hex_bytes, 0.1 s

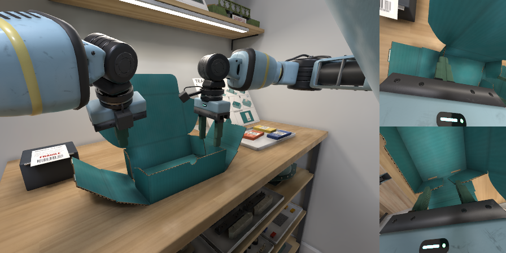R 59 181 515, -2 100 4, -54 -5 84, 61. L -170 151 418, -15 89 43, 80 -14 58, 0. Base. Camera 1086, 0 26 96, 100 1 0

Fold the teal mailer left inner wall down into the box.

8007FF8007F38057ED7077D780184B8117F3807FF9800800800
